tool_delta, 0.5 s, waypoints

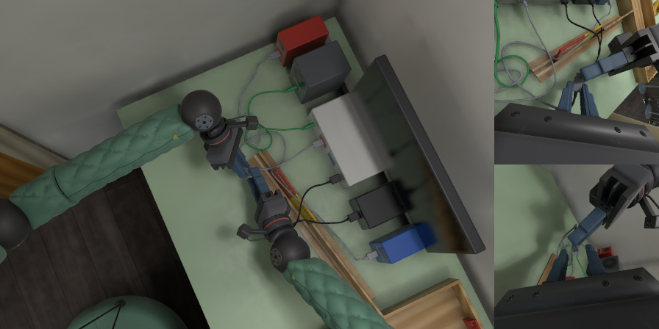R 38 1213 161, -37 35 86, 11 -90 41, 34. L 12 1213 181, 43 76 -48, -23 -43 -88, 15. Base. Camera 2133, 2 99 16, 100 -2 0

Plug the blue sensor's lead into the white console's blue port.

R510488448489499505500 L519500496506501497485 B500500500
